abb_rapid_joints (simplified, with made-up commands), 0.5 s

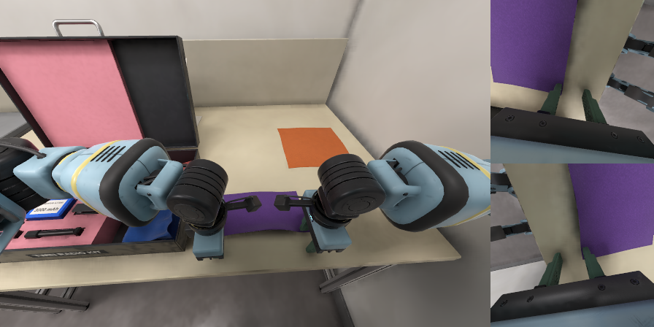R joints 116 44 -89 133 85 -90 -4, 370 -151 16, 0 1 -100, 100 5 0, 40. L joints 117 26 -90 127 85 -91 15, 358 66 17, 0 0 -100, -100 -7 0, 40. Torso joints 338. Base. Head 0 45. Camera 218 0 421, 71 0 -71, 0 -100 0
T_ROB_R: MoveAbsJ [115.8,43.7,-88.9,133.2,84.6,-90.1,-3.7], v10, fine, tool0;
T_ROB_R: g_MoveTo 39.7;
T_ROB_L: MoveAbsJ [117.0,26.4,-90.3,127.3,84.9,-90.8,15.1], v10, fine, tool0;
T_ROB_L: g_MoveTo 40.0;
Set_torso [337.9];
Set_base [0.0,0.0,0.0];
Set_head [0.0,45.1];

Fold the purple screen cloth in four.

T_ROB_R: MoveAbsJ [119.0,43.7,-85.4,130.7,90.0,-92.7,1.0], v80, fine, tool0;
T_ROB_R: g_MoveTo 53.5;
T_ROB_L: MoveAbsJ [119.4,26.7,-86.8,127.2,88.9,-92.5,22.1], v80, fine, tool0;
T_ROB_L: g_MoveTo 41.9;
Set_base [0.1,0.1,0.0];
